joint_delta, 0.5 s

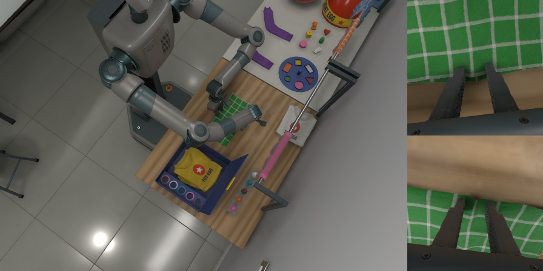R joints 74 4 -104 67 -88 74 -116, 587 44 15, -20 1 -98, -1 -100 -1, 33. L joints 61 24 -98 119 47 -87 98, 454 49 15, 18 0 -98, 0 -100 0, 33. Torso joints 778. Base. Camera 709 -545 1586, -15 26 -95, 84 55 1

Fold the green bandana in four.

R499499500497501500498491 L499501500497500503497490 B500500500
